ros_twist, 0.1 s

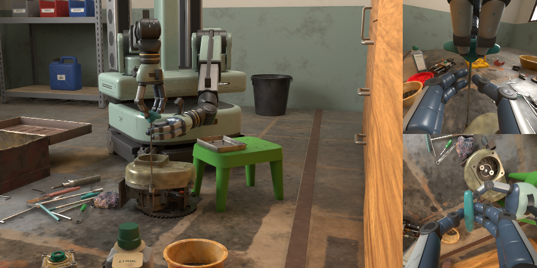R 633 -358 338, 0 0 -100, -34 94 0, 10, tips 0 -15 145, 12 12 146, -12 12 146. L 631 -351 277, 34 -93 -11, -94 -34 0, 6, tips 0 12 145, 12 -11 147, -12 -11 147. Camera 1989 -900 585, -87 45 -21, 46 89 0

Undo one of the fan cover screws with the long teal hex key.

right_twist: {linear: {x: 0.000, y: 0.000, z: 0.000}, angular: {x: 0.00, y: 0.00, z: 0.00}}
right_gripper: {position: 0.000}
right_thumb: {thumb_x: 0.000, thumb_y: 0.000, thumb_z: 0.000}
right_index: {index_x: 0.000, index_y: 0.000, index_z: 0.000}
right_middle: {middle_x: 0.000, middle_y: 0.000, middle_z: 0.000}
left_twist: {linear: {x: 0.000, y: 0.000, z: 0.000}, angular: {x: 0.00, y: 0.00, z: 0.00}}
left_gripper: {position: 0.006}
left_thumb: {thumb_x: 0.000, thumb_y: 0.000, thumb_z: 0.000}
left_index: {index_x: 0.000, index_y: 0.000, index_z: 0.000}
left_middle: {middle_x: 0.000, middle_y: 0.000, middle_z: 0.000}
